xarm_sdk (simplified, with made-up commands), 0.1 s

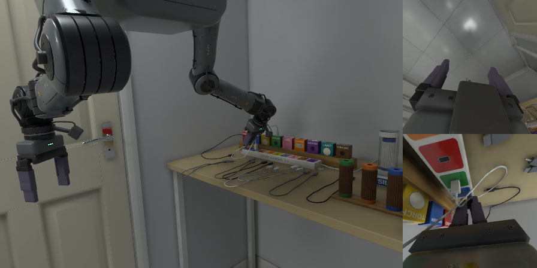R 250 -694 66, 57 -7 -82, 12 99 0, 15. L 160 241 143, 0 0 -100, 50 -87 0, 94. Base. Camera -570 451 375, 69 -70 -18, -72 -70 -6
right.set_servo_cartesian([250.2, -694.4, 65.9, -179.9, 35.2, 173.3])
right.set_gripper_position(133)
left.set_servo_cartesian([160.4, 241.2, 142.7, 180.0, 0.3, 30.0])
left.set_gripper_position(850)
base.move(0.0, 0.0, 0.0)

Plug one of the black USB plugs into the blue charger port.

right.set_servo_cartesian([244.4, -701.1, 63.2, -179.9, 35.2, 173.7])
right.set_gripper_position(1)
left.set_servo_cartesian([160.3, 241.1, 142.7, 180.0, 0.3, 30.0])
